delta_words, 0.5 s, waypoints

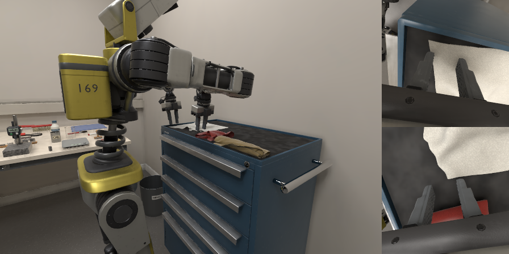R 53 189 917, -7 98 21, 80 -7 59, 34. L -101 188 1074, 14 99 -7, 78 -7 62, 34. Base. Camera 614, 0 20 98, 100 0 0

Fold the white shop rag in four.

R right 51 up 41 away 41 tipnear 2 tipleft 3 L right 71 up 31 away 64 tipnear 4 cw 1 tipleft 2 B500500500
